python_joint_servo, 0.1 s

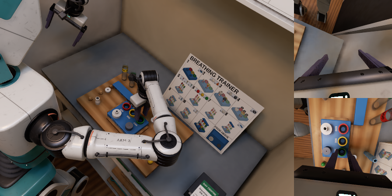R joints 97 63 -100 109 -88 85 -26, 430 -304 92, 0 0 -100, 96 -30 0, 39. L joints 139 8 -137 82 -48 95 -116, 454 194 271, -12 44 -89, -30 84 45, 128. Torso joints 334. Base. Camera -120 -554 993, 57 25 -78, 55 -82 14
right.servo_j([1.699, 1.093, -1.753, 1.911, -1.539, 1.483, -0.460])
right.gripper.move(0.039)
left.servo_j([2.418, 0.139, -2.396, 1.437, -0.829, 1.659, -2.029])
left.gripper.move(0.128)
torso.move(0.334)
base.move(0.000, 0.000, 0.000)

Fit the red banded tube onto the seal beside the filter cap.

right.servo_j([1.723, 0.966, -1.716, 1.785, -1.491, 1.531, -0.461])
right.gripper.move(0.044)
